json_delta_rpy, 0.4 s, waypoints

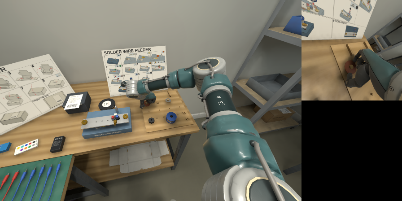R 584 -294 13, 0 0 -100, 32 -95 0, 25, tips 17 19 107, 16 75 108, 7 44 71, -10 40 62, -21 39 56. Base. Head -31 44. Camera 124 -46 556, 61 -37 -70, -52 -86 0

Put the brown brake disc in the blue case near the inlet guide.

{"arm": {"position": {"x": -0.1, "y": 0.4, "z": 14.3}, "grip": 0.11, "thumb": {"thumb_x": -0.3, "thumb_y": 6.1, "thumb_z": -1.8}, "index": {"index_x": 1.0, "index_y": -7.5, "index_z": -1.9}, "middle": {"middle_x": 0.0, "middle_y": 0.0, "middle_z": -4.6}, "ring": {"ring_x": 0.0, "ring_y": 0.0, "ring_z": -4.6}, "little": {"little_x": 0.0, "little_y": 0.8, "little_z": -3.5}}, "head": {"pan": 0.1, "tilt": 0.0}}
